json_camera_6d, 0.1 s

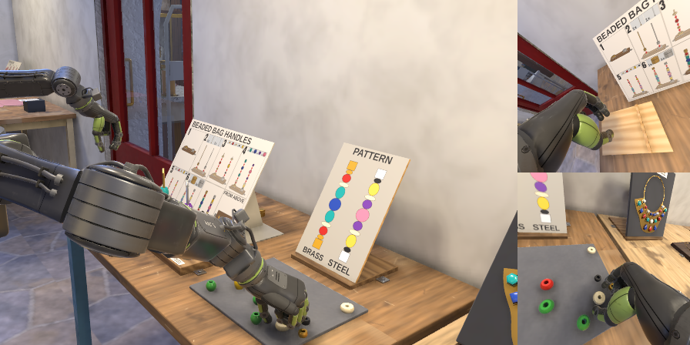R 45 272 935, 0 83 56, 100 5 -7, 24, tips 15 20 124, 15 74 126, 6 43 74, -10 41 66, -21 39 59. L -443 -76 1475, -1 96 28, -60 22 -77, 25, tips 15 -27 125, 23 -67 125, 6 -66 126, -10 -40 66, -21 -39 60. Base. Camera 547, 2 -96 -27
{"right": {"position": [0.045, 0.272, 0.935], "rotation": [0.081, -0.554, 0.828, 0.997, 0.047, -0.066], "gripper": 0.024, "thumb": [0.015, 0.020, 0.124], "index": [0.015, 0.074, 0.126], "middle": [0.006, 0.043, 0.074], "ring": [-0.010, 0.041, 0.066], "little": [-0.021, 0.039, 0.059]}, "left": {"position": [-0.443, -0.076, 1.475], "rotation": [0.800, 0.174, -0.575, -0.600, 0.218, -0.769], "gripper": 0.025, "thumb": [0.015, -0.027, 0.125], "index": [0.023, -0.067, 0.125], "middle": [0.006, -0.066, 0.126], "ring": [-0.010, -0.040, 0.066], "little": [-0.021, -0.039, 0.060]}, "base": [0.000, 0.000, 0.000]}

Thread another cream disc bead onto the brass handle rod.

{"right": {"position": [0.045, 0.279, 0.937], "rotation": [0.081, -0.555, 0.828, 0.997, 0.045, -0.067], "gripper": 0.024, "thumb": [0.016, 0.019, 0.124], "index": [0.015, 0.074, 0.126], "middle": [0.006, 0.043, 0.073], "ring": [-0.010, 0.040, 0.065], "little": [-0.021, 0.039, 0.059]}, "left": {"position": [-0.443, -0.076, 1.475], "rotation": [0.800, 0.173, -0.575, -0.600, 0.219, -0.769], "gripper": 0.025, "thumb": [0.015, -0.027, 0.125], "index": [0.023, -0.067, 0.125], "middle": [0.006, -0.067, 0.125], "ring": [-0.010, -0.040, 0.066], "little": [-0.021, -0.039, 0.059]}, "base": [0.000, 0.000, 0.000]}
